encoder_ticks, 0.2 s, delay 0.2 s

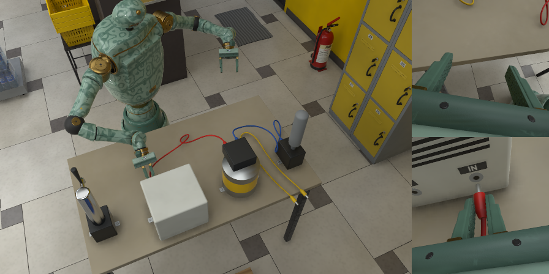R joints 71 72 -96 112 29 -77 -53, 526 -456 79, 70 -43 -58, -53 -85 -1, 17. L joints 6 59 7 112 -103 72 -63, 471 318 171, 48 -66 -57, -81 -58 0, 78. Torso joints 314. Base. Camera 1301 -1019 1564, -37 49 -79, 82 58 -3
2858,2864,955,3317,2383,1172,1446,17,2112,2715,2124,3326,874,2867,1329,78,314,0,0,2048

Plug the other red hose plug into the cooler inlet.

2856,2849,954,3285,2375,1196,1436,0,2113,2715,2123,3326,874,2868,1329,78,314,0,0,2048
